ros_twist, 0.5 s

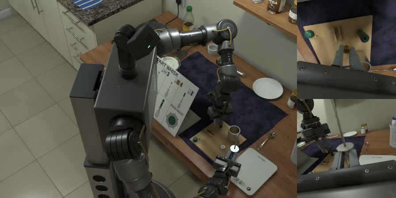R 493 37 159, 36 93 -2, 93 -36 -1, 13. L 426 234 97, 1 0 -100, 91 42 0, 16. Base. Camera 282 -963 1570, -11 66 -74, 99 13 -4

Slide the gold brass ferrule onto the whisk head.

right_twist: {linear: {x: 0.000, y: 0.000, z: 0.000}, angular: {x: 0.00, y: 0.00, z: 0.00}}
right_gripper: {position: 0.000}
left_twist: {linear: {x: 0.046, y: -0.139, z: 0.174}, angular: {x: 0.00, y: 0.00, z: 0.00}}
left_gripper: {position: 0.000}
cmd_vel: {linear: {x: 0.000, y: 0.000}, angular: {z: 0.000}}
